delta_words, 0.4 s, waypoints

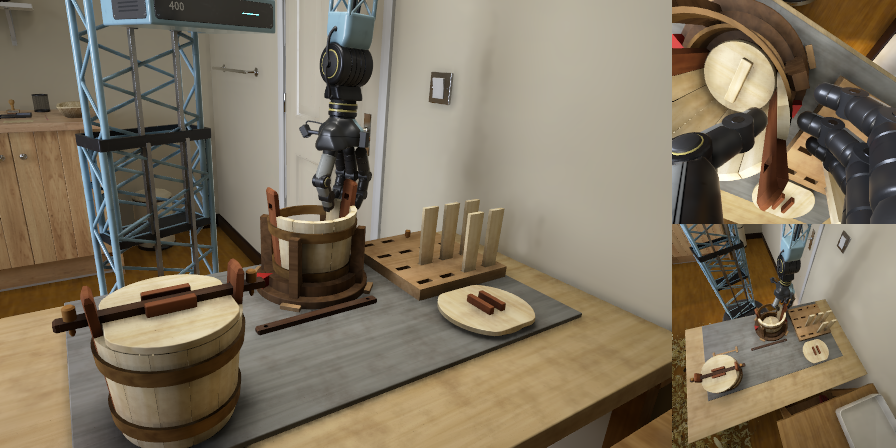R 10 295 983, -4 100 -5, 56 6 83, 29, tips 0 -29 175, 30 37 178, 0 24 177, -30 36 178. Base. Camera 471, 1 34 94, 100 -3 0

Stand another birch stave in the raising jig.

R up 10 away 1 tipaway 0 open 1t500502501i500500501m500502501r500501500 B500500500
